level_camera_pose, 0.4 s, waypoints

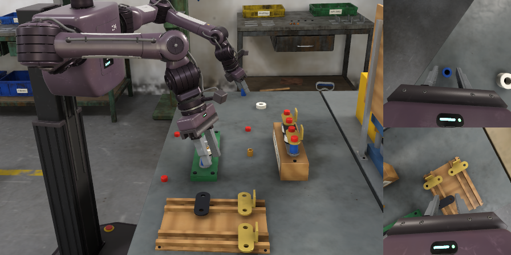R 27 500 925, 30 94 -16, -49 0 -87, 39. L 211 652 1841, 43 88 19, 40 0 -92, 44. Base. Camera 684, -2 41 91, 100 4 0
R507625481530594484451500413039 L553663710543588519540500408044 B500500500

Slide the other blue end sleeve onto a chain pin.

R507625481530594484451501413039 L553665710543588519540500408044
